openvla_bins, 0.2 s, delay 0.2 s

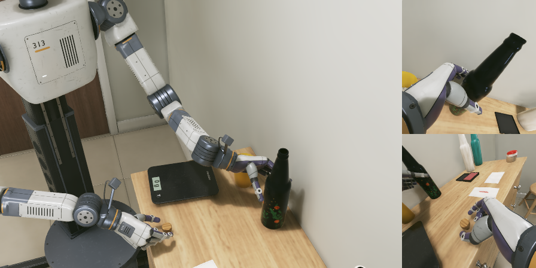R -111 272 1185, 63 14 76, 62 50 -61, 32, tips 15 14 124, 15 80 125, 7 44 74, -10 40 66, -21 39 60. L 209 155 1166, 55 80 -25, -79 40 -46, 94, tips 15 8 124, 21 -101 126, 4 -101 125, -13 -102 122, -28 -101 104. Base. Camera 1004, -1 -77 -64

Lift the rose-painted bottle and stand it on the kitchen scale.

130 128 130 128 128 128 86 128 128 128 128 128 128 128 128 128 128 128 128 128 128 128 130 131 126 128 128 128 249 128 128 128 128 128 128 128 128 128 128 128 128 128 128 128 128 128 128
